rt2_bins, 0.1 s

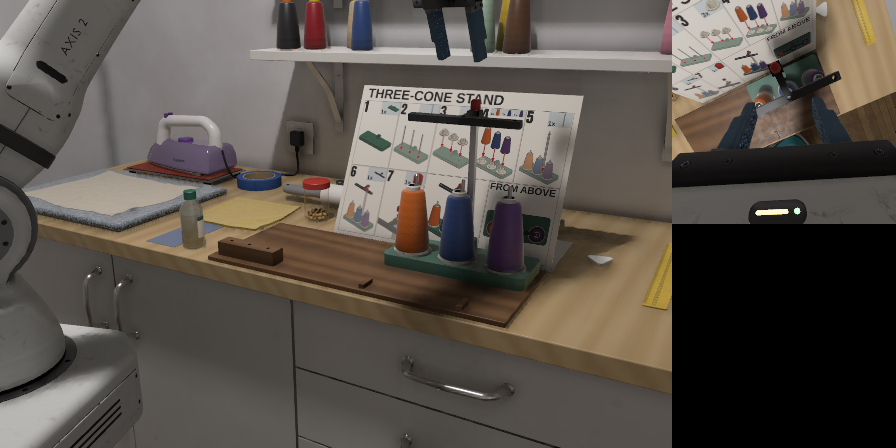R 584 -434 359, 25 -19 -95, -60 -80 0, 60. Camera -449 -511 421, 92 24 -31, 25 -97 -1

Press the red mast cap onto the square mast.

0 123 130 133 129 128 128 116
